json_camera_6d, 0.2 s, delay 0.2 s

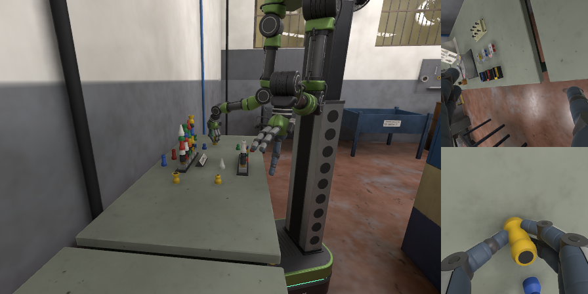R -44 -47 1624, 11 97 19, 72 6 -70, 12, tips 0 -14 144, 12 16 146, -12 16 146. L 130 36 631, -41 84 -36, 40 52 75, 126, tips 0 75 145, 12 -74 147, -12 -74 147. Base. Camera 462, 0 -96 -29
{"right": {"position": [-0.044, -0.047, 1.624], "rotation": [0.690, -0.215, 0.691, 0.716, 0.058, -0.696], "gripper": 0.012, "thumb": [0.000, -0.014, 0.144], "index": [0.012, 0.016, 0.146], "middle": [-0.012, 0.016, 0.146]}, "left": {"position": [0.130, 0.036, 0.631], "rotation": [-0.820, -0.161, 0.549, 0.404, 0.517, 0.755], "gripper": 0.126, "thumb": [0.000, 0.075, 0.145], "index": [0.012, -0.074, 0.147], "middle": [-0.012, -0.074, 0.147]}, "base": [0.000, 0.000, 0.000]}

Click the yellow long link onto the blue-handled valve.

{"right": {"position": [-0.041, -0.096, 1.575], "rotation": [0.697, -0.213, 0.685, 0.709, 0.060, -0.703], "gripper": 0.000, "thumb": [0.000, 0.008, 0.132], "index": [0.012, -0.003, 0.138], "middle": [-0.012, -0.002, 0.139]}, "left": {"position": [0.130, 0.036, 0.631], "rotation": [-0.820, -0.162, 0.549, 0.404, 0.516, 0.755], "gripper": 0.126, "thumb": [0.000, 0.075, 0.145], "index": [0.012, -0.074, 0.147], "middle": [-0.012, -0.074, 0.147]}, "base": [0.000, 0.000, 0.000]}
